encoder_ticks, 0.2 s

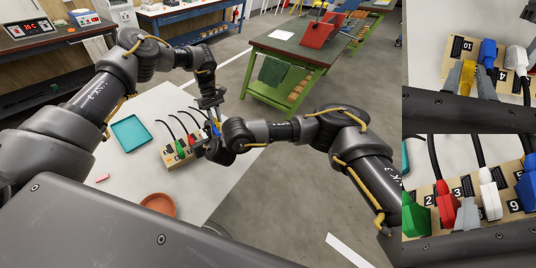R joints 81 -1 -103 109 -49 -53 -44, 460 141 57, 52 53 -67, 71 -70 -1, 0. L joints 98 10 -122 58 -58 55 -164, 580 91 90, -36 -41 -84, -75 67 0, 27. Torso joints 684. Base. Head 17 52. Camera 118 20 573, 59 19 -78, 30 -95 0
2968,2037,880,3291,1486,1446,1551,0,3161,2157,660,2713,1389,2673,176,27,684,0,0,2048,2245,2636

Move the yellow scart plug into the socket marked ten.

2957,2032,869,3263,1491,1472,1535,0,3146,2146,644,2690,1399,2679,169,27,682,0,0,2048,2243,2636
